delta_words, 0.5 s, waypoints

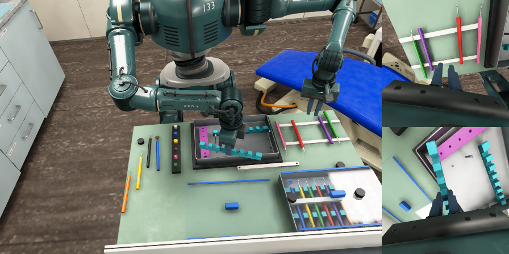R 69 719 574, 0 100 0, 31 1 95, 14. L 377 712 721, -1 100 0, -93 -1 36, 14. Base. Camera 1647, -6 72 69, 100 8 0

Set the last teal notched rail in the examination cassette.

R right 51 down 34 away 51 ccw 20 close 14 L right 81 down 16 away 4 ccw 21 tipright 1 B500500500
